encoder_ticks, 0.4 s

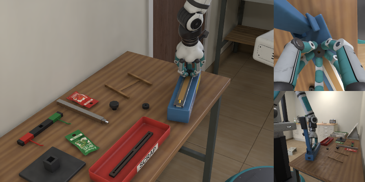R joints -42 34 124 -35 29 -59, 412 223 88, 16 -24 -96, -66 70 -28, 23, tips 0 -21 147, 19 -6 147, 11 15 146, -12 15 145, -18 -6 147. Torso joints 730. Base. Camera -346 1079 731, 66 -52 -54, -63 -78 -3
1570,2432,3457,1648,2383,1374,23,0,-21,147,19,-6,147,11,15,146,-12,15,145,-18,-6,147,730,0,0,2048

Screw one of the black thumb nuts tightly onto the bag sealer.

1570,2435,3456,1643,2383,1801,5,0,-2,136,-3,2,132,-3,-3,132,1,-2,132,4,0,133,730,0,0,2048
